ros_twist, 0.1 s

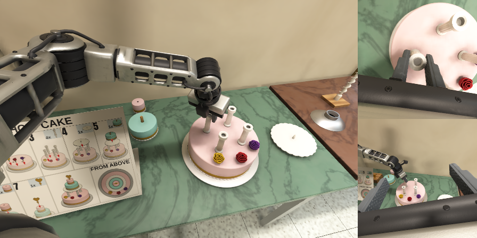R 259 -308 556, 76 63 -16, 65 -73 22, 110. L 529 50 174, 33 -9 -94, -28 -96 0, 27. Base. Head 18 46. Camera 116 25 578, 66 21 -72, 31 -95 0

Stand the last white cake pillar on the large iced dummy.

right_twist: {linear: {x: 0.000, y: 0.000, z: 0.000}, angular: {x: 0.00, y: 0.00, z: 0.00}}
right_gripper: {position: 0.110}
left_twist: {linear: {x: -0.001, y: 0.004, z: -0.003}, angular: {x: 0.00, y: 0.00, z: 0.00}}
left_gripper: {position: 0.017}
cmd_vel: {linear: {x: 0.000, y: 0.000}, angular: {z: 0.00}}
head: {pan: 0.00, tilt: 0.00}
